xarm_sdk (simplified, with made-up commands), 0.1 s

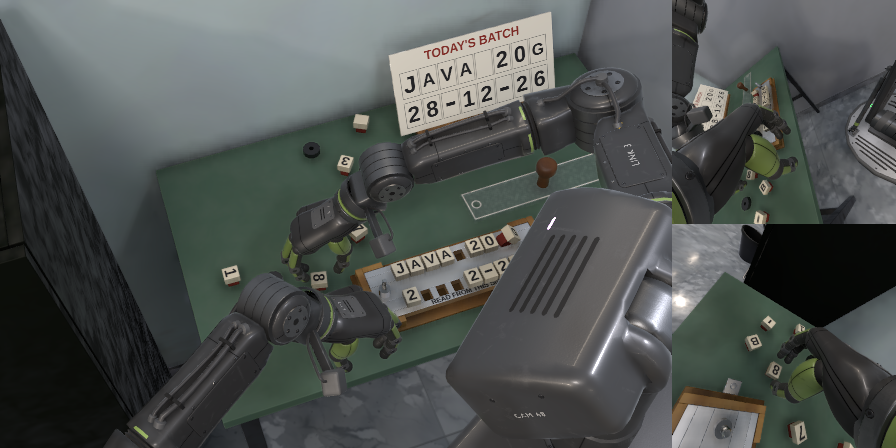R 497 -146 56, -1 -1 -100, 65 76 -1, 36, tips 15 21 125, 24 73 125, 6 72 126, -10 40 66, -21 39 60. L 325 -56 126, 1 0 -100, 30 95 0, 38, tips 15 -21 125, 24 -73 126, 6 -73 126, -10 -40 66, -21 -40 59. Base. Camera -29 304 1130, 43 -40 -81, -73 -68 -5
right.set_servo_cartesian([496.8, -145.5, 56.4, -179.3, 0.2, 139.2])
right.set_gripper_position(319)
right.move_thumb(15.1, 21.3, 124.6)
right.move_index(24.2, 72.5, 125.1)
right.move_middle(6.5, 72.0, 125.5)
right.move_ring(-9.7, 40.4, 65.6)
right.move_little(-21.3, 38.7, 59.8)
left.set_servo_cartesian([325.1, -55.8, 126.5, 179.8, 0.3, 162.6])
left.set_gripper_position(333)
left.move_thumb(14.5, -20.7, 124.6)
left.move_index(23.9, -73.2, 125.6)
left.move_middle(6.2, -73.5, 125.6)
left.move_ring(-10.2, -40.4, 66.2)
left.move_little(-21.2, -39.6, 59.2)
base.move(0.0, 0.0, 0.0)

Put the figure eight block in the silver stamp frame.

right.set_servo_cartesian([498.2, -143.6, 54.4, -179.3, 0.1, 139.2])
right.set_gripper_position(323)
right.move_thumb(15.0, 21.2, 124.6)
right.move_middle(6.5, 71.9, 125.5)
right.move_ring(-9.8, 40.6, 64.9)
right.move_little(-21.1, 38.6, 59.9)
left.set_gripper_position(337)
left.move_thumb(14.7, -20.5, 124.7)
left.move_index(23.2, -73.5, 125.6)
left.move_middle(6.2, -73.8, 125.6)
left.move_ring(-10.2, -40.4, 66.3)
left.move_little(-21.5, -39.6, 58.4)
base.move(0.1, 0.1, 0.0)
